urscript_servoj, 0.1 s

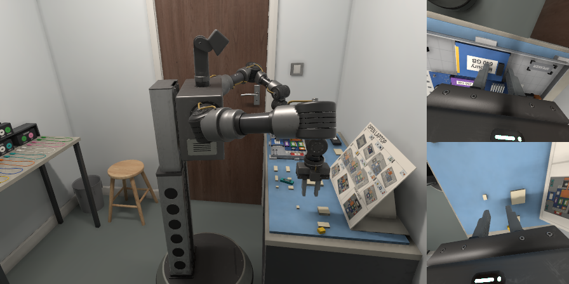R joints 108 39 -118 121 -69 4 84, 455 -274 901, 0 0 -100, 100 -9 0, 34. L joints 104 52 -123 110 -69 -1 -43, 469 395 848, 1 5 -100, 15 99 5, 37. Torso joints 697. Base. Camera 123 -1148 1509, -3 92 -40, 100 2 -4
servoj([1.8926, 0.6875, -2.0591, 2.1036, -1.2036, 0.0722, 1.4612]) # right
rq_move(176) # right
servoj([1.8078, 0.8990, -2.1425, 1.9187, -1.1963, -0.0258, -0.7448]) # left
rq_move(168) # left
set_torso([0.697])
set_base([0.000, 0.000, 0.0000])

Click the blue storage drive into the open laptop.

servoj([1.9099, 0.7295, -2.0995, 2.0860, -1.1875, 0.0745, 1.0477]) # right
servoj([1.8215, 0.8987, -2.1388, 1.9322, -1.2089, -0.0190, -0.7324]) # left
set_torso([0.695])
set_base([0.000, 0.000, 0.0002])
